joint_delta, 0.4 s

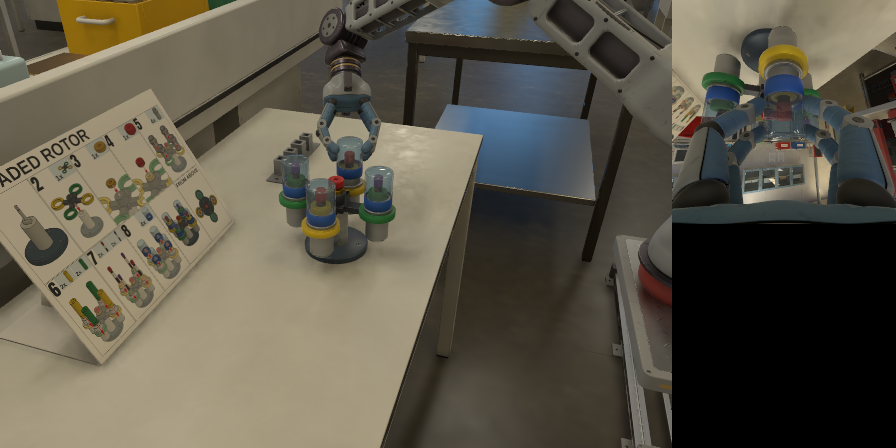R joints 24 53 67 32 95 130, 879 -113 164, -25 68 -69, -94 -34 0, 39, tips 19 -27 146, 18 28 146, -18 28 146, -18 -26 146. Torso joints 385. Base. Camera 611 827 601, 25 -81 -52, -95 -30 0

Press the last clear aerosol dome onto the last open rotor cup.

R500514504499485491485t500517494i500475491m500476491r501522493
